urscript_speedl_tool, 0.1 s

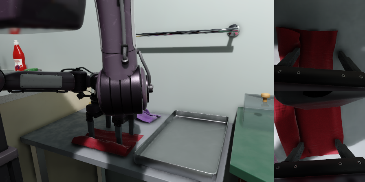R -58 363 722, -1 100 -3, 45 3 89, 84. L -167 362 787, -2 100 -3, 44 3 90, 105. Base. Camera 1104, -1 25 97, 100 4 0

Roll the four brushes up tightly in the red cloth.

speedl(in_tool([0.025, -0.012, -0.105, -0.07, 0.02, 0.00]), a=5) # right
rq_move(23) # right
speedl(in_tool([-0.015, -0.020, -0.095, -0.01, -0.08, 0.00]), a=5) # left
rq_move(23) # left
set_base([0.000, 0.000, 0.00])
